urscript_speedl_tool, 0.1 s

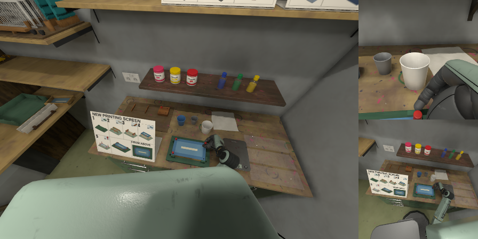R 180 743 382, -47 83 29, 53 1 85, 11, tips 19 37 148, 21 79 150, 9 54 80, -13 49 72. Base. Head 86 52. Camera 811, 0 78 62, 100 0 0

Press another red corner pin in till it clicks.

speedl(in_tool([0.033, -0.001, -0.055, -0.01, -0.20, -0.01]), a=5)
rq_move(230)
set_thumb([0.000, 0.000, 0.000])
set_index([0.000, 0.000, 0.000])
set_middle([-0.001, 0.000, 0.046])
set_ring([0.000, 0.005, 0.011])
set_base([0.000, 0.000, 0.00])
set_head([0.00, 0.00])
